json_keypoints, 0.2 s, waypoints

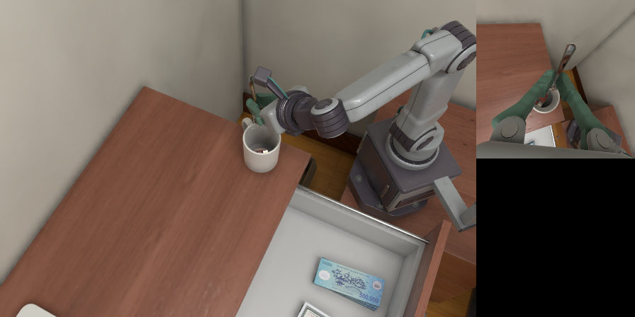R 383 -76 1051, 26 -70 -66, -94 -35 0, 4. Camera 556 379 1768, -12 -44 -89, -95 32 -3
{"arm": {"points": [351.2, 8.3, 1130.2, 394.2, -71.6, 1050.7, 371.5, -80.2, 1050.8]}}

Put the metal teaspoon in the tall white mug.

{"arm": {"points": [348.4, 11.8, 1129.1, 389.4, -68.7, 1049.5, 370.7, -75.8, 1049.5]}}
